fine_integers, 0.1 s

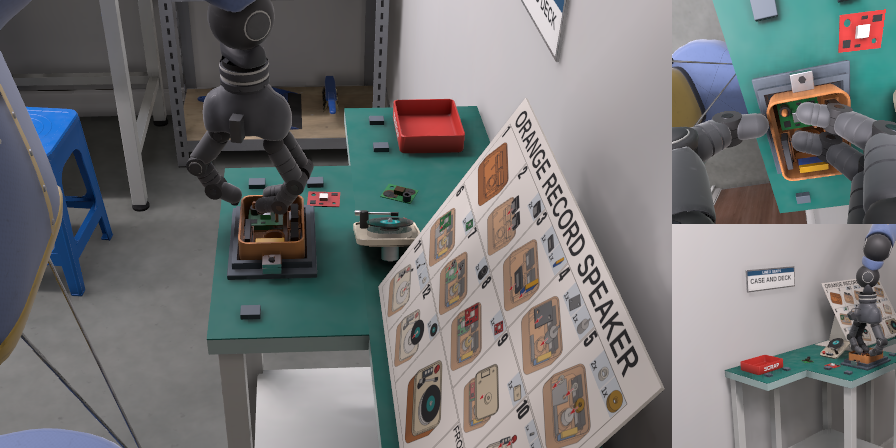R 445 54 845, 0 1 -100, 97 -25 0, 24, tips 0 -27 160, 15 21 161, -15 19 159. Camera 510 -900 1505, 4 81 -59, 100 -5 0
44493,5353,84522,-24798,-19183,-22,2398,0,-2653,15953,1517,2096,16075,-1517,1895,15946

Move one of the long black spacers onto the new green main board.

44490,5353,84510,-24800,-19185,-25,2182,0,-2301,15828,1517,2071,15974,-1517,2036,15984
